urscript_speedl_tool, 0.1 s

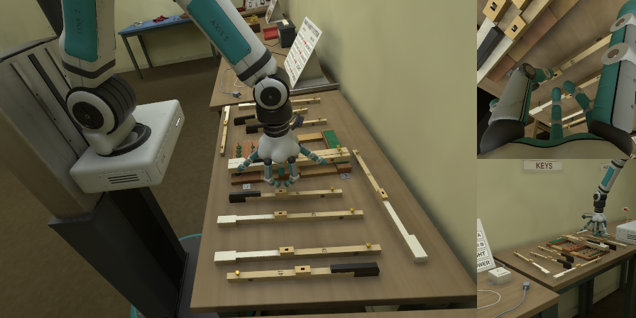R 35 461 485, 1 100 1, -8 1 -100, 26, tips 0 -21 146, 110 -36 132, 12 17 147, -12 17 146, -111 -36 131. Base. Camera 537, -11 61 78, 98 17 0

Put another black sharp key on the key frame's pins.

speedl(in_tool([-0.002, 0.014, 0.051, 0.00, -0.02, 0.01]), a=5)
rq_move(213)
set_thumb([0.000, 0.000, 0.000])
set_index([0.014, 0.001, -0.014])
set_middle([0.000, 0.000, 0.000])
set_ring([0.000, 0.000, 0.000])
set_little([0.000, 0.000, 0.000])
set_base([0.000, 0.000, 0.00])
